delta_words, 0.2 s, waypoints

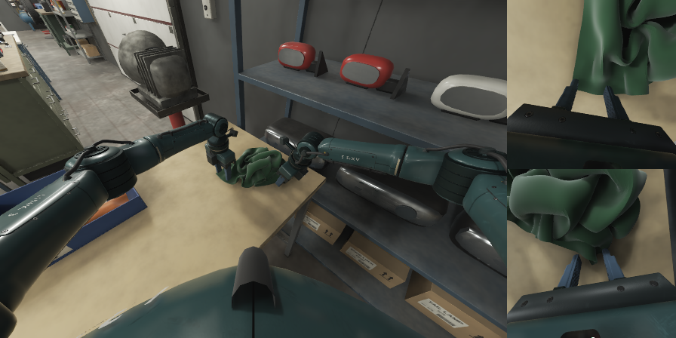R 110 510 455, -23 94 24, 71 0 71, 40. L -114 505 483, 0 100 0, 71 0 -71, 47. Base. Head 0 45. Camera 528, 0 71 71, 100 0 0

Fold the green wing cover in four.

R right 2 near 3 tipaway 1 close 3 L right 0 B500500500
